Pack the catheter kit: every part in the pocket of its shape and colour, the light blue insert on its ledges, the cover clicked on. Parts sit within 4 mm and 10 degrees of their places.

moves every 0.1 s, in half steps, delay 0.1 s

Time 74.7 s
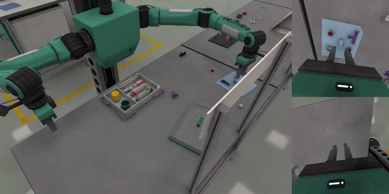C546 R412646353500600500429500571023e339625398 L627675456501600501420501440029e591630541

L499500502
L499510502
L500522502
L500536502
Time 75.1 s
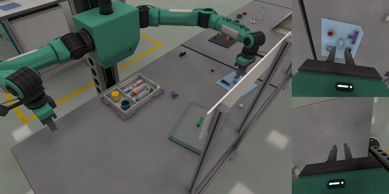C546 R412646353500600500429500571023e339625398 L627678456501600501420501440029e591631541

L499544502
L499538502
L500528502500500500496
L500516502
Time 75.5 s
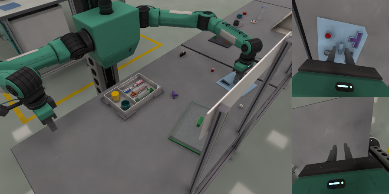C546 R413646353500600500429500571023e339625398 L627686456501600501420501440025e591635541

L500508502500500500495
hold
L499500502
L499500502498500500496
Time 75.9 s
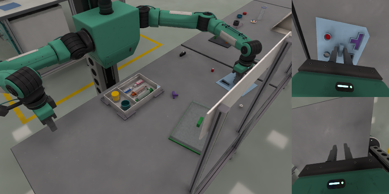C546 R412646353500600500429500571023e339625398 L627687456501600501420501440020e591636541

hold
hold
L499500502500500500496
hold
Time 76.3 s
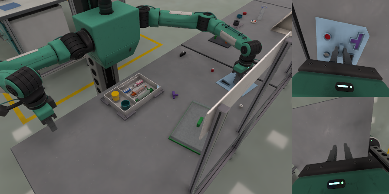C546 R412646353500600500429500571023e339625398 L627687456500600500420501440013e591636541

L500500502500500500496
hold
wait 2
L499490502
L499476502
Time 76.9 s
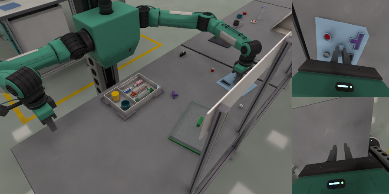C546 R412646353500600500429500571023e339625398 L627687456500600501420501440012e591636541

Re505496497 L499456502e499476494
L499442502
L500434502
L499438502
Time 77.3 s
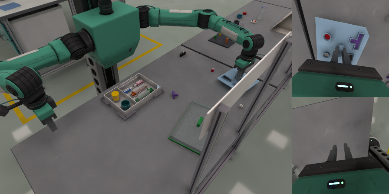C546 R412646353500600500429500571023e339625398 L627676456500600500420501440012e591630541

L486454501500496500500
L471470501500490500500
L449484500500482500500
L429494496500474500500
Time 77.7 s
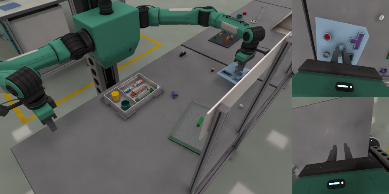C546 R413646353500600500429500571023e339625398 L621669455501600500425501434012e591628542

L410498492500468500500e502498508
L399498491500464502500e500494502
L395498492500464502500
L396498494500464502500
